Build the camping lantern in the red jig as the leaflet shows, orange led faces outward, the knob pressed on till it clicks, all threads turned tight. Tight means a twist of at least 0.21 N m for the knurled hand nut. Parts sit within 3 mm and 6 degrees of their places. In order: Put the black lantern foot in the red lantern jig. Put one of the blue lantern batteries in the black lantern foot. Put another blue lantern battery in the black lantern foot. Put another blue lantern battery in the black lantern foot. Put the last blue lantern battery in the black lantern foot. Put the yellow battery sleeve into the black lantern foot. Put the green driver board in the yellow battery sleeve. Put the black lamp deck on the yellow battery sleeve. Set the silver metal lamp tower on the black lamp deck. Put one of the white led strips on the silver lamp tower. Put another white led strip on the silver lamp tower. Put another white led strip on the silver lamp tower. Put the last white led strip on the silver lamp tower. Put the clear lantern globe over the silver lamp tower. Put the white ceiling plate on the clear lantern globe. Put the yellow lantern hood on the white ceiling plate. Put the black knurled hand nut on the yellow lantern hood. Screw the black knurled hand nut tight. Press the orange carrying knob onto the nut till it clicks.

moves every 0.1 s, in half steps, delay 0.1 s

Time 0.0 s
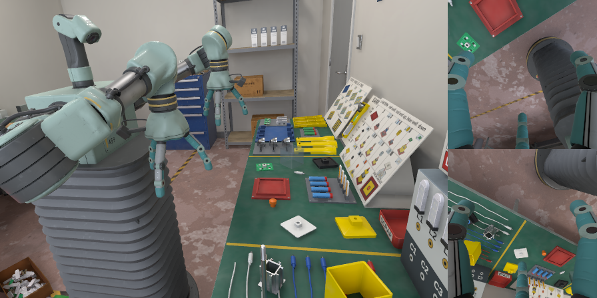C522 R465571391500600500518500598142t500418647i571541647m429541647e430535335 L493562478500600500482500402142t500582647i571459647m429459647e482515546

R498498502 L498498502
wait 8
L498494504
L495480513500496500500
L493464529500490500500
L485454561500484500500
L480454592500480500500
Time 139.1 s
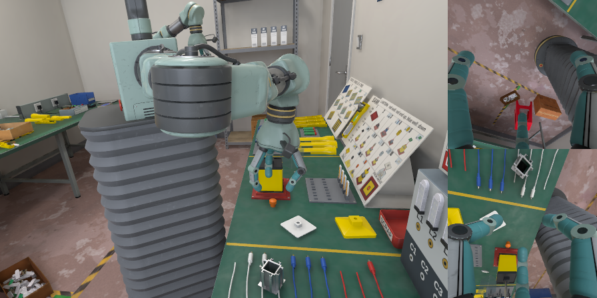C522 R521583389489599502413489547066t500459647i536521647m464521647e485518332 L466528599500600500576500435142t500582647i571459647m429459647e406503611

R476614403496518485500e415502489 Le502498500
R482616428497516488500e452508495 Le502496500
R487600456497512490500
R492576477
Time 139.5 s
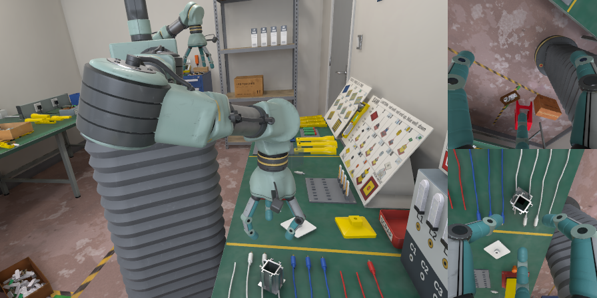C522 R517602371497600501418497557066t500459647i536521647m464521647e469518329 L466528599500600500576500435142t500582647i571459647m429459647e406503610

R495544491
hold
hold
R498498500
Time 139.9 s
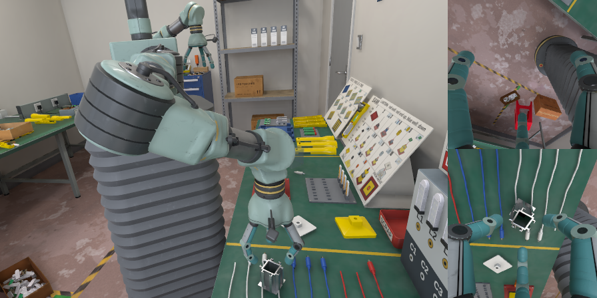C522 R517612368500600500419500559066t500459647i536521647m464521647e469519329 L467528599500600500576500435142t500582647i571459647m429459647e406503611

hold
hold
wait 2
R500498502
hold
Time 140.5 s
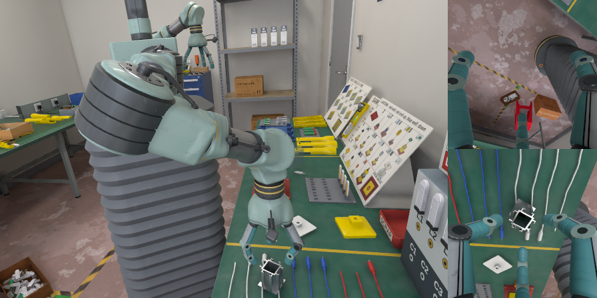C522 R517612368500600500419500559066t500459647i536521647m464521647e469519329 L466528599500600500576500435142t500582647i571459647m429459647e406503611

hold
hold
hold
R498514500
R498532500
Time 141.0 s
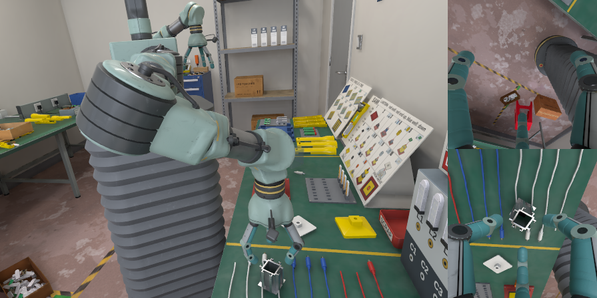C522 R517612369500600500419500559066t500459647i536521647m464521647e470519329 L466528599500600500576500435142t500582647i571459647m429459647e406503611

R498548500
R498554498
R498548498
R498538498
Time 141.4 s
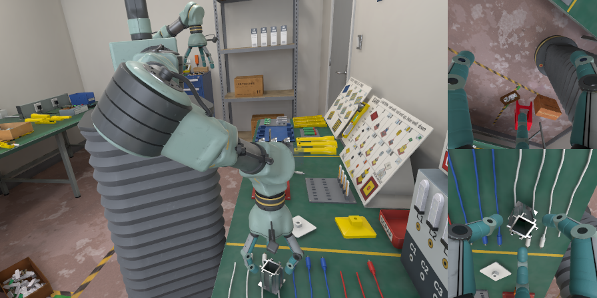C522 R517620369500600500419500559066t500459647i536521647m464521647e474520329 L466528599500600500576500435142t500582647i571459647m429459647e406503611

R498520500e526500505
R498508500
hold
Rt500505500i496498500m504498500
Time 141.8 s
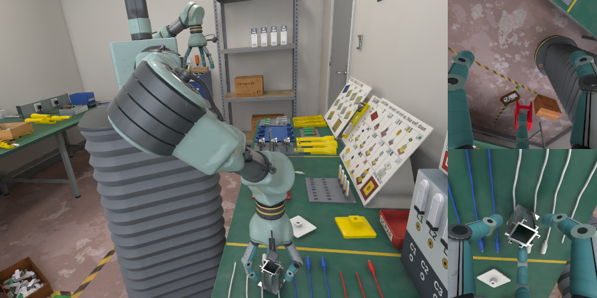C522 R517624368500600500419500559066t500459647i536521647m464521647e478521330 L466528599500600500576500435142t500582647i571459647m429459647e406503611

Rt500506500i495497500m505497500
Rt500506500
Rt500506500i495497500m505497500
Rt500506500i495497500m505497500
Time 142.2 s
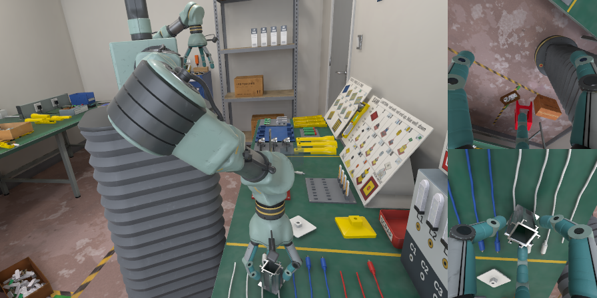C522 R517624369500600500419500559056t500465647i531518647m469518647e478520330 L466528599500600500576500435142t500582647i571459647m429459647e406503611

Rt500506500i495497500m505497500
Rt500506500i498499500m501499500
R498498500t500506500i500500499
Rt500506500
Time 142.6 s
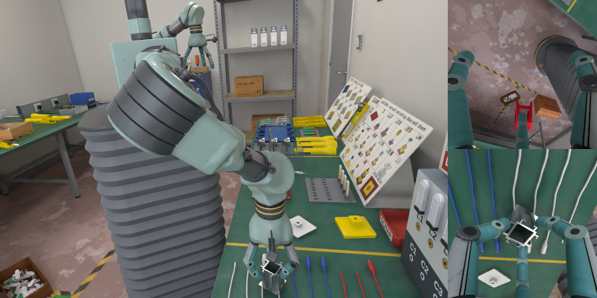C522 R517624369500600500419500559046t500472647i528516647m472516647e478520330 L466528599500600500576500435142t500582647i571459647m429459647e406503611

Rt500506499
Rt500507499
Rt500506499
Rt500503499
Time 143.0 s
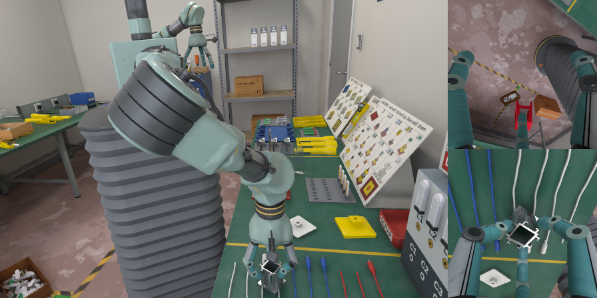C522 R517624369500600500419500559044t500478647i528517646m470518647e478520330 L466528599500600500576500435142t500582647i571459647m429459647e406503611

Rt500502499i496498499m507495498
Rt500505497i492495498m511493496
Rt500506497m511493496
Rt500507497
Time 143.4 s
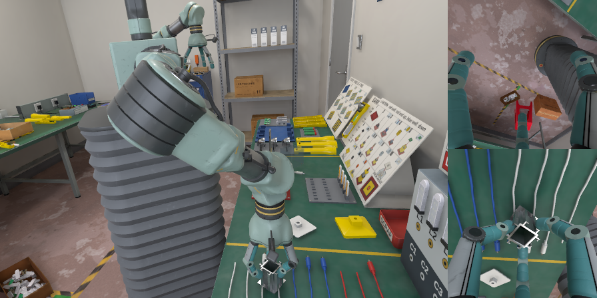C522 R517624369500600500419500559040t500478646i526515646m472517647e478520330 L466528599500600500576500435142t500582647i571459647m429459647e406503611

hold
Ri494498498
Rm509493497
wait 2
R502476500
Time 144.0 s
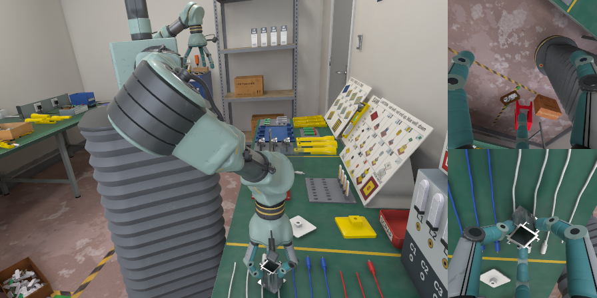C522 R517624369500600500419500559040t500479646i526515646m472517646e478520330 L466528599500600500576500435142t500582647i571459647m429459647e406503611

R506452503
R517416508500496500500
R529390515500494500500
R541372531500490500500
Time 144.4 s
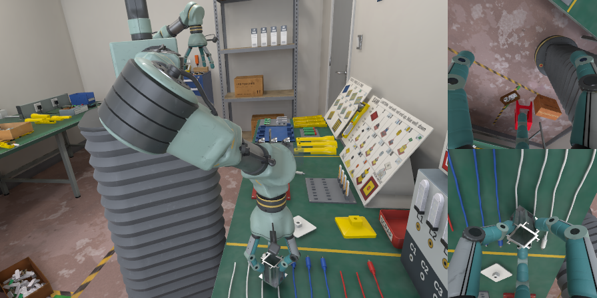C522 R518618369500600500419500559040t500479646i525515645m472517646e475519330 L467528599500600500576500435142t500582647i571459647m429459647e406503611

R545366549500488500500
R547370569500484500500
R545376587500484502500
R544386601500482502500
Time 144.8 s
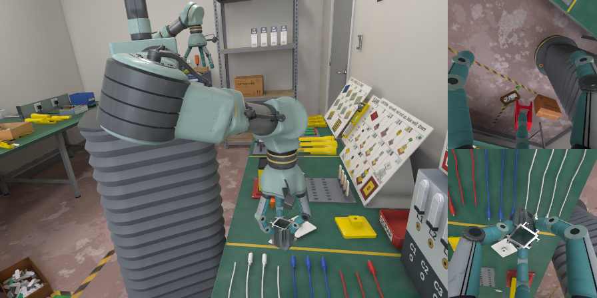C522 R525597376500600500415500553039t500479646i525515645m472517646e476517330 L466528599500600500576500435142t500582647i571459647m429459647e406503611

R542394613502484502500
R539404623502482500500
R534412630502482500500
R530422636500482500500e650486580 Le502500500
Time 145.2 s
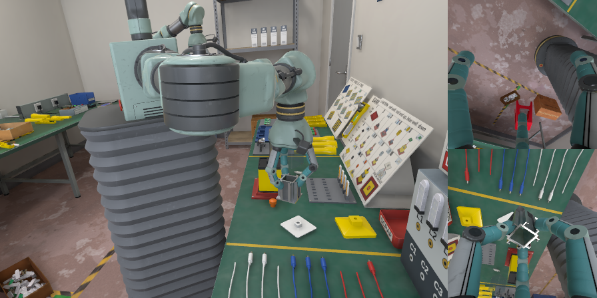C522 R532579394500600500411499545039t500479646i525515645m472517646e494518335 L467528599500600500576500435142t500582647i571459647m429459647e406503611

R527428640500482500500
R525436641500482500500
R523442645500482500500
R518450649500482500500
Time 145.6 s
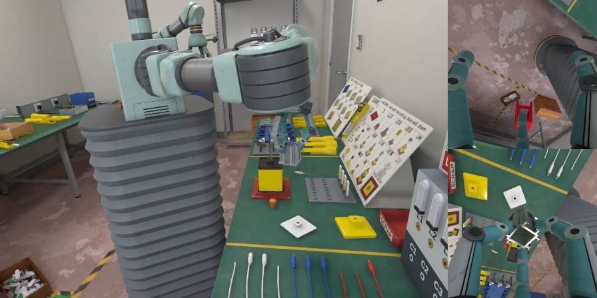C522 R538567417500600500406500535039t500479646i525515645m472517646e518515349 L467528599500600500576500435142t500582647i571459647m429459647e406503611

R514456652502480500500
R508464654502480500500
R502472655502480500500
R492482654502478500500t500506498i494499498m508492497
